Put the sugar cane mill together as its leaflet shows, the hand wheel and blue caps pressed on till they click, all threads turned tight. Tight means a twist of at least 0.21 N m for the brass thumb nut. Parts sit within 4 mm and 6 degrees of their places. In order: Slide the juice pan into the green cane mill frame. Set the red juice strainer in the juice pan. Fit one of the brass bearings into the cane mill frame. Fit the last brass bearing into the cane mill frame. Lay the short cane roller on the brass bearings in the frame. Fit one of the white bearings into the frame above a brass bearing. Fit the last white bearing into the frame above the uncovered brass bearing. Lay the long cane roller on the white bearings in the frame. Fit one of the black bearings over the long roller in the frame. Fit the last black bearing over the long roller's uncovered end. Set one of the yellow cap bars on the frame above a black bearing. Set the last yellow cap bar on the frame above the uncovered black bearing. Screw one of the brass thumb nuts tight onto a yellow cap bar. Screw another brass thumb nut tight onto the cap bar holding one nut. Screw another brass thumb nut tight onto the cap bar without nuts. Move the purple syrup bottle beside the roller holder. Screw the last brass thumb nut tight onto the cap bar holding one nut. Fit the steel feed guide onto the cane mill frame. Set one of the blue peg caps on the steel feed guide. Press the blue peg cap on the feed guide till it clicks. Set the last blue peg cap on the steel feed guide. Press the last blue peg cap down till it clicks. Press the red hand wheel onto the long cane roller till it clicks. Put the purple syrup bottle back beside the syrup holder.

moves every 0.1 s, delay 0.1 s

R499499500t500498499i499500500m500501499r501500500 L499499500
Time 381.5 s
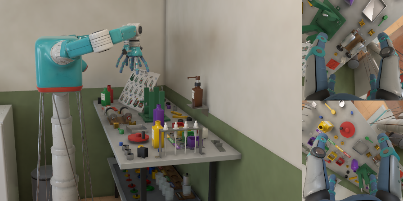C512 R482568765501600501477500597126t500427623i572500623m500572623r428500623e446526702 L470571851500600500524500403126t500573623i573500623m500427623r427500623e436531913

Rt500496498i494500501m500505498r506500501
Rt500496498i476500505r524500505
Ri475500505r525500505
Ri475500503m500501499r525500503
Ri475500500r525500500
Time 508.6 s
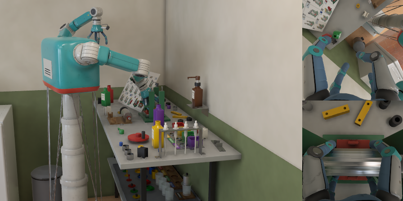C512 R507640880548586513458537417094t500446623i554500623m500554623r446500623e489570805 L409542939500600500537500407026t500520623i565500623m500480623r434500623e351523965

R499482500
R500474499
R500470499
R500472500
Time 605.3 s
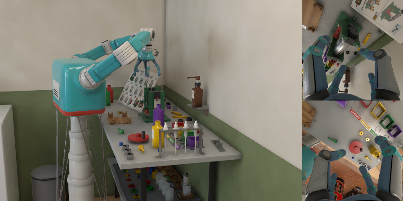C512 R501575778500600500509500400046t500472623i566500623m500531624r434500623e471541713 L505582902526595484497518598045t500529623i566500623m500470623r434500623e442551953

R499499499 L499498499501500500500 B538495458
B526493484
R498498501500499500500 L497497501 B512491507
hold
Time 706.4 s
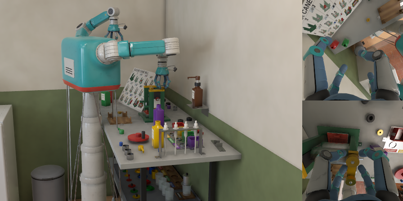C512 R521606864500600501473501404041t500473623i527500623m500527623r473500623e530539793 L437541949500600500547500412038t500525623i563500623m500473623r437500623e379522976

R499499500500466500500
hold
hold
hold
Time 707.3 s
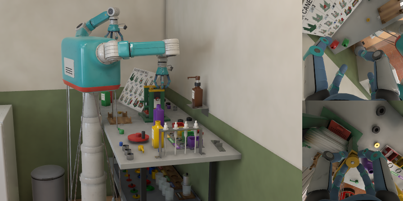C512 R521606864500600501502501400029t500478623i523500623m500521623r477500623e530540793 L437541949500600500547500412038t500525623i563500623m500473623r437500623e379522976

R499498500500501500500t500505500i496500500m500494500r505500500
R499498500500501500500i495500500m500499499r505500500
R499499500500505500500t500500499i495500500r503500500e500497500
R499499500500524500500i495500500r499500500e500496500 Le500501500
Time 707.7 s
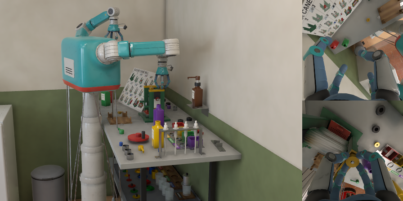C512 R521606864500600501493501400026t500481623i519500624m500520624r480500624e530539793 L437541949500600500547500412038t500525623i563500623m500473623r437500623e379521976

R499499500500544500500t500508497i492500496m500488495r509500496
R499499499500553500500t500514494i484500491m500479491r518500491
R499498500500555500500t500515494i482500490m500478490r520500490
R499498500500556499500t500513494i483500491m500480490r518500491e500497500
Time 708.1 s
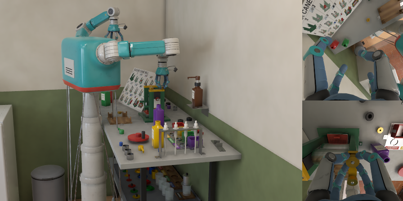C512 R521607864500600501432500426022t500483623i518500623m500519623r481500623e530539793 L437541949500600499547500412038t500525623i563500623m500473623r437500623e379522976

R499498500500556499500
R499498500500557500500e499496502
R499498500500557500500m500480490
R499498500500557500500t500514493i481500490m500478489r519500490
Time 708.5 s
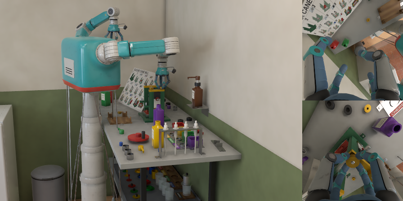C512 R521607864500600501400500501022t500483623i518500623m500518623r482500623e530538793 L437542949500600499547500412038t500525623i563500623m500473623r437500623e379523976

R499498500500556500500t500516491i479500488m500476486r521500488
R499498500501556500500t500514493i481500490m500478488r519500490e500495500
R499498500500556500500t500513494i484500492m500480490r517500492
R499498500500557500500
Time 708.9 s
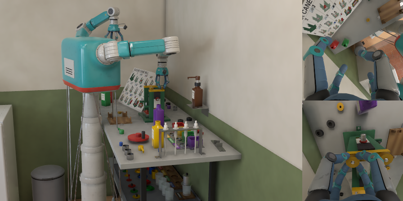C512 R521607864500600501434500575022t500483623i518500623m500518623r482500623e530536793 L437541949500600500547500412038t500525623i563500623m500473623r437500623e379522976

R500498500500556500500
R500498500500556500500t500515492i482500490m500478488r519500490e500498500
R500498500500557500500t500514493i483500491m500479489r518500491
R500498500500556500500t500515492i480500489m501477487r520500489e499495502
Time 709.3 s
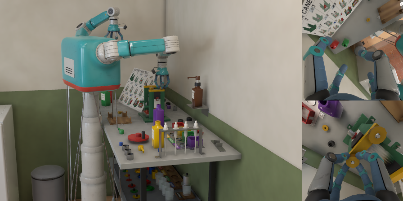C512 R521607864500600501511499599022t500483623i518500623m500518623r482500623e530536793 L437541949500600500547500412038t500525623i563500623m500473623r437500623e378521976

R500498500500556500500t500514493i483500491m501479489r517500491
R500498500500557500500t500516492i481500490m501477488r520500490
R500498500500556500500t500517491i478500488m501475486r522500488
R500498500500557500500t500518490i477500487m501474485r523500487e499495501
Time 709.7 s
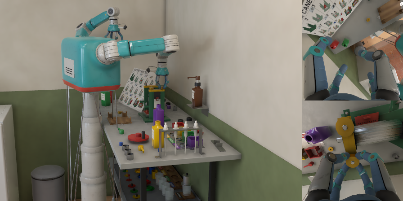C512 R521607864500600501581500559022t500483623i518500623m500518623r482500623e530535794 L437541949500600500547500412038t500525623i563500623m500473623r437500623e379522976

R500498499500557500500m501474485
R500498499500556500500i478500487m501474485
R500498499500556500500t500516492i481500490m501477488r520500490
R500498499500557499500t500513493i485500492m501480490r516500492
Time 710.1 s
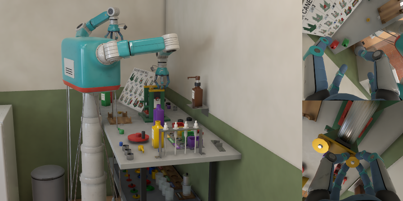C512 R521607864500600501598500480022t500483623i518500623m500518623r482500623e529533794 L437541949500600499547500412038t500525623i563500623m500473623r437500623e379522976

R500498499500557499500t500515492i482500490m501478488r518500490e499493502
R500498499500557500500t500517491i480500489m501476487r521500489
R500498499500553500500t500518490i478500487m501474485r523500487
R500498499500533500500m501473485
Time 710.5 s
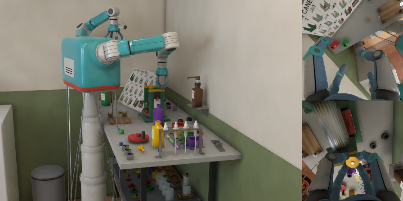C512 R521607864500600501552500415022t500483623i518500623m500518623r482500623e529532794 L437541949500600500547500412038t500525623i563500623m500473623r437500623e379522976

R500498499500512500500m501474485
Rm501474485
hold
Rt500514493i483500491m501479489r518500491
Rt500505498i494500498m500493497r506500498
R499498499500499500500t500499500i501500500m500501500r499500500
Rt500498500i502500500m500502500r498500500
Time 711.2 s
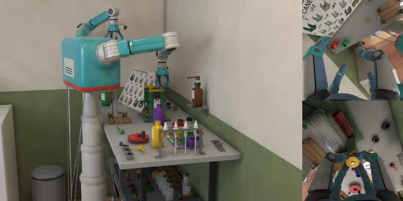C512 R521607864500600501543501409023t500482623i518500623m500519623r481500623e529532794 L437541949500600500547500412038t500525623i563500623m500473623r437500623e379522976

R499499499500499500500t500497500i503500500m500503500r497500500
Rt500496500i504500500m500504500r496500500
R499499499500495500500t500492500i507500500m500507500r493500500
R499498499500476500500t500494500r495500500
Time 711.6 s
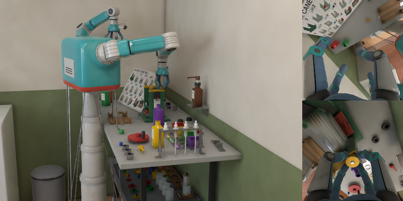C512 R521607864500600501544501410031t500478623i522500623m500522624r477500623e529532794 L437541949500600500547500412038t500525623i563500623m500473623r437500623e379522976

R499498500500455500500e500501500
R499499500500445500500
R499499500500444500500
R500499500500444500500
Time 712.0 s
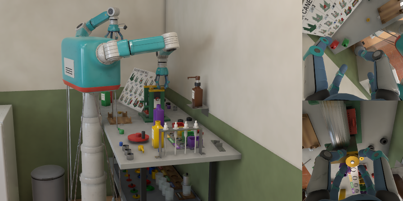C512 R521607864500600500590500456041t500473623i527500623m500527624r473500624e529533794 L437541949500600500547500412038t500525623i563500623m500473623r437500623e379522976

R500499499501444500500e501503498
R499499499501444500500
R499498500500444499500
R499499500500443499500e500503501
